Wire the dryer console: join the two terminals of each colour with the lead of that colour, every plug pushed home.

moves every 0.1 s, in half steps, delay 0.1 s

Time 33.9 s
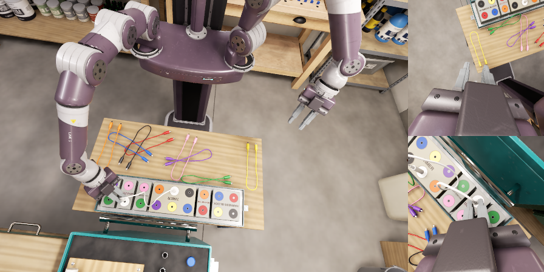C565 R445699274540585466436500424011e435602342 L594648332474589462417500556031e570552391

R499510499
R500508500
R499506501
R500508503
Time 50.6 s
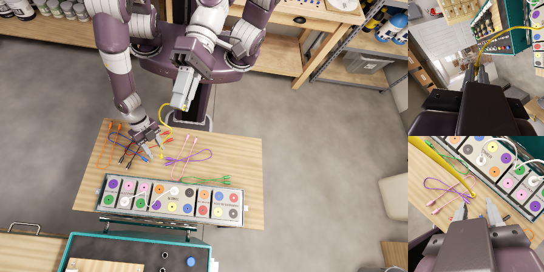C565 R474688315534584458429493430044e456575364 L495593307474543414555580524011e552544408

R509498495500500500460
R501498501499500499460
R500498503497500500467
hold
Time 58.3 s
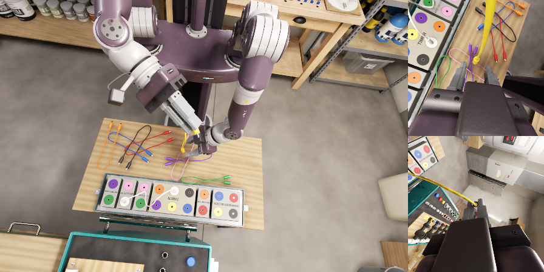C565 R505597299569543442559420510011e459548397 L503689323440580497487494599044e541577346

R500498503 L468500492497500494500
L475500493497500494500
L492500500499500499460
L500498503500500500460
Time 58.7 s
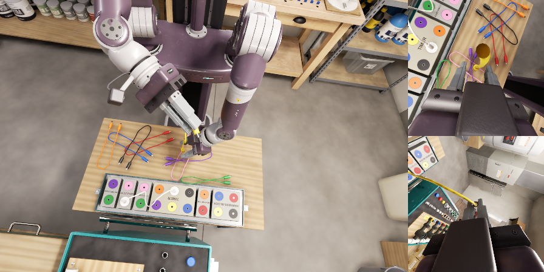C565 R505597299569543442559420510011e459548397 L498690321443582496487495599044e537577347

L503498503500500500477
hold
R500502503 L500492503
R494516503503500500500 L500466503499496501500
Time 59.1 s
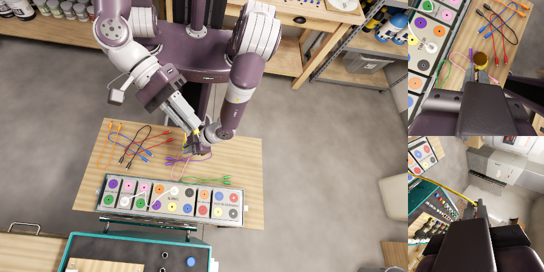C565 R505597299569543442559420510011e459548397 L498690321443582496487495599011e537576347

R491536503507502499500 L504436499499492501500
R489554502516506496500 L522418474498484504500
R486564502526512495500 L541418448496474507500
R486568500538518494500 L561442421494468508500
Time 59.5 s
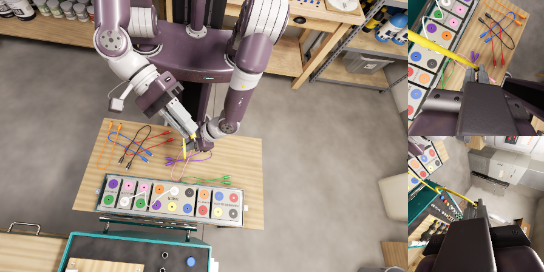C565 R503604299569546443558418504011e459549394 L500678319443581491480496598011e540568353

R487570498548522493500 L571468403493466507500
R486570497551524493500 L576486394490464504500
R485568498548524493500 L576494391490462501500
R485566498544526494500 L575502392493466501500
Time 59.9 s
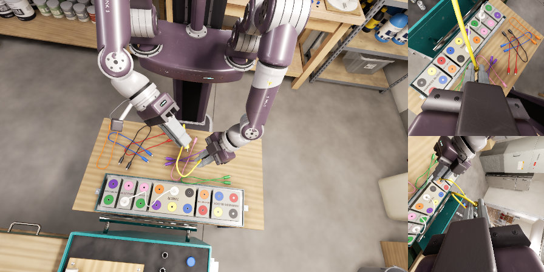C565 R500620298564560451551420469011e459551386 L514670299443577473457499590011e549566353

R485566498541526494500 L572508395494468500500
R487564495537524496500 L567528399497470500500
R486564491533524497500 L561552407500472500500
R486564485530526497500 L543582432500476500500
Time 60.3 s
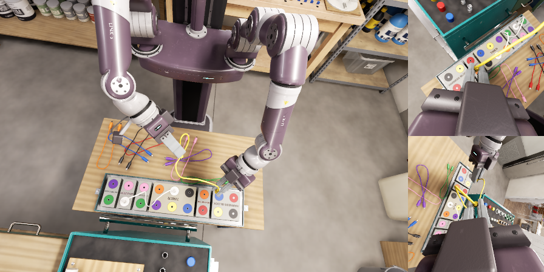C565 R497634297559570460538433437011e459555377 L529673276450576459437501578011e556575345

R486562483527526497500 L526602457500480500500
R488552484523524498500 L509598481
R491538484517520498500 L502580496
R495520491509510497500 L500544503499498499500
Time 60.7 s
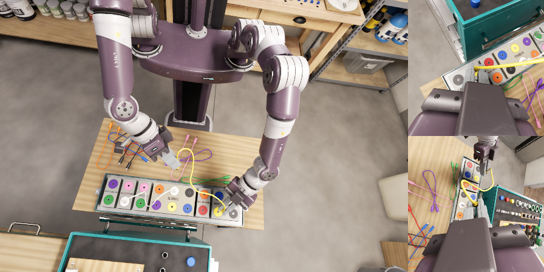C565 R494648293554577465523447418011e460561367 L535692265456577454427500569011e558592335

L500516506
L497500506
hold
hold
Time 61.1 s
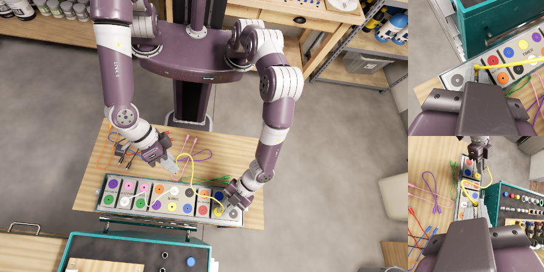C565 R494651291553578466518450415011e460563365 L536698265457577453427501568011e558597333

hold
R499498501 L499500501
R499498501
R499498501
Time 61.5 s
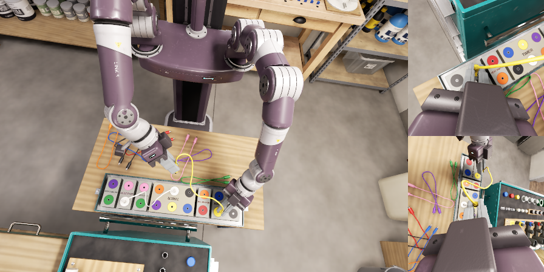C565 R494651291553578466519450415011e460563365 L535698265457577453427500568011e558597333

hold
hold
L494510503
L491520503
L494518503500500500500
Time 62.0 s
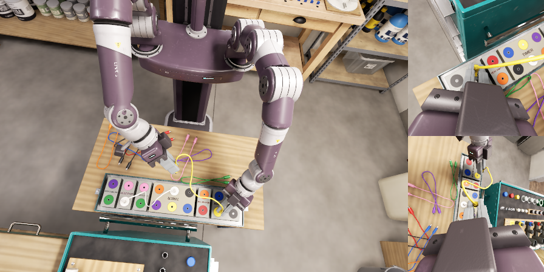C565 R494651291553578466519450415011e460563365 L535699265457577453427500568011e558598333

L498512504
L500508503
L500508503
L500506503
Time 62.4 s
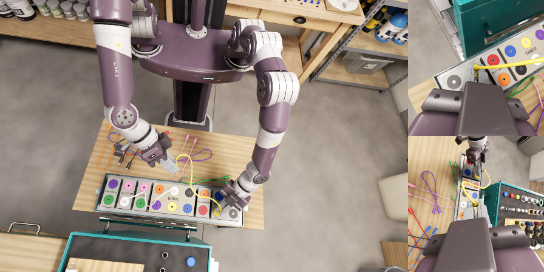C565 R494651291553578466519450415011e460563365 L534703265456577453427500568011e557601332

L500506503
hold
hold
hold
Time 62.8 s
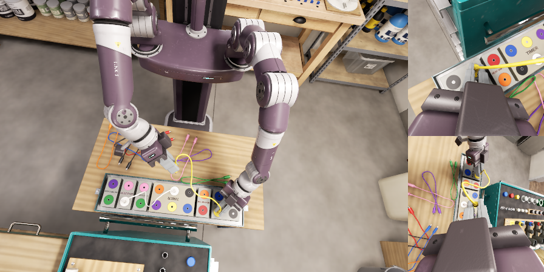C565 R494651291553577466519450415011e460563365 L534704265456576453427500568011e557602332

L501508501
L503512503
L503516503
L503520503
L503522503
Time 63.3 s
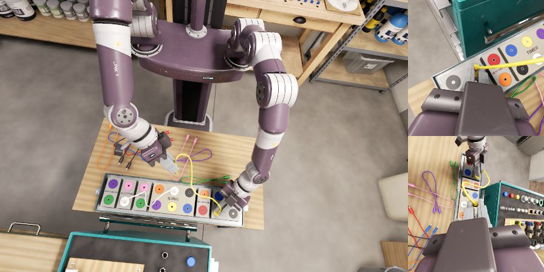C565 R493651291553577466519450415011e460563365 L534704265456576452427500568011e558603332

L500526503
L500530503
L500530503
L501532504
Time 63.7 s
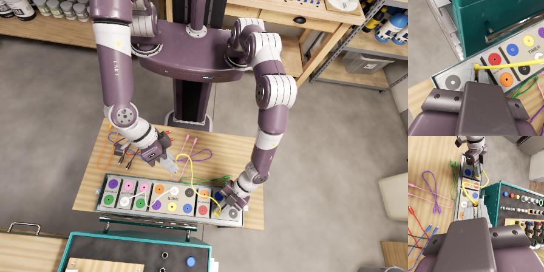C565 R493651291553577466519450416011e460563364 L534706265455575452427500568011e558604331

L501538504
L500542503
L502502496501500499500
hold
